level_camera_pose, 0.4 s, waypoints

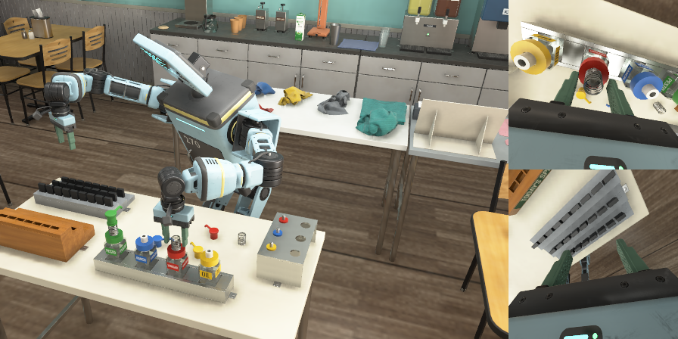R -710 797 1602, 0 100 0, -74 0 67, 75. L -217 878 1114, 0 100 0, -96 0 26, 48. Base. Camera 1049, 1 49 87, 100 -3 0
R323699650500600500426500567075 L446720528500600500404500526048 B500500500

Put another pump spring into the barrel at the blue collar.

L445709529500600500404500526051
